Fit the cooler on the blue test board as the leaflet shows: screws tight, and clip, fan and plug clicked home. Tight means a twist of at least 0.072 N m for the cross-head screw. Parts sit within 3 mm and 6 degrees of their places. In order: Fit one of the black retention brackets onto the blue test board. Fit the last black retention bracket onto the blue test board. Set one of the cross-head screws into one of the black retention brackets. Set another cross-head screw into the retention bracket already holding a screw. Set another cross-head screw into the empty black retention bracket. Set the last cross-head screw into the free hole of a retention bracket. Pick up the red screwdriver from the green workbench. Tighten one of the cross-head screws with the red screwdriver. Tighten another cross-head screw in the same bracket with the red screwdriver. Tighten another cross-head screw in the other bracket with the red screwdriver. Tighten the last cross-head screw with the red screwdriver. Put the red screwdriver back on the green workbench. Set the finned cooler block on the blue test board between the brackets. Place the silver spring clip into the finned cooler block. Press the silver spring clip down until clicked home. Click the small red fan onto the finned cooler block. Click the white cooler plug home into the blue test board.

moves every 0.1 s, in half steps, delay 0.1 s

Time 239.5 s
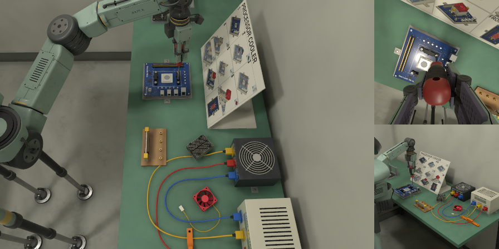C561 R499688427499600500551500414030e415656411

R499500501500388500500
R500498500500388500500e493490498
R500498500500388500500
R500498500500388500500
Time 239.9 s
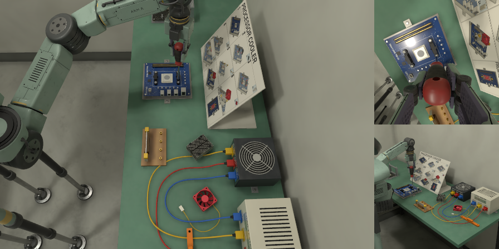C561 R499688427500600499597500474030e414654411

R500502500500390500500e493490498
R500500500500390500500
R499498499500386500500e493486498
R500498497500388500500
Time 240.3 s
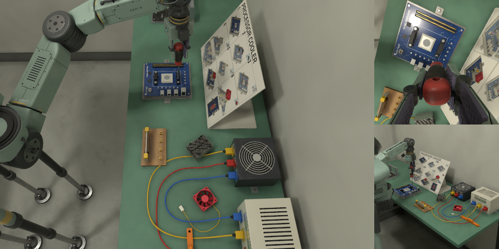C561 R499688427500600499586500552030e413652411

R500500500500388500500e494484497
R500502500500388500500
R499500501500388500500e496484496
R500498500500388500500
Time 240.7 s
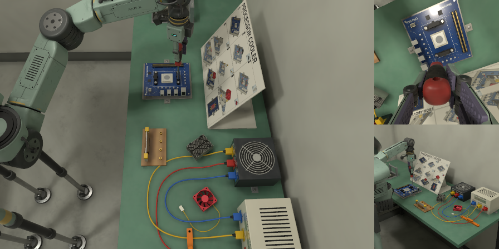C561 R499688427501600500522500598030e412649410

R500500500500394500500
R500508500500434500500
R500514500500476500500
R500512500500512500500
